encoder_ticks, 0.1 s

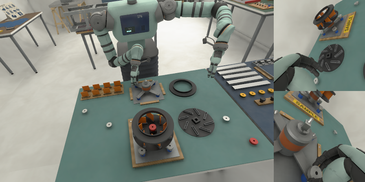R joints 11 -4 -42 121 18 -144 113, 352 -57 44, 0 -1 -100, 87 -50 0, 22, tips 13 21 104, 20 55 106, 5 56 105. L joints 54 82 -49 100 104 -57 15, 531 332 172, -1 0 -100, -86 51 0, 48, tips 12 -9 104, 20 -69 105, 5 -69 106. Torso joints 256. Base. Camera 1098 -89 644, -74 3 -67, 13 99 -10
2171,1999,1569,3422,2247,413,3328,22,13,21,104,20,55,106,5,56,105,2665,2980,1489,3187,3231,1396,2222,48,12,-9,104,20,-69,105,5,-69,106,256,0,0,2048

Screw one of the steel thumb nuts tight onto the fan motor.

2180,2016,1561,3425,2274,403,3345,23,13,19,104,20,56,106,5,57,105,2664,2980,1489,3187,3231,1397,2222,48,12,-9,104,20,-69,105,5,-70,106,256,0,0,2048
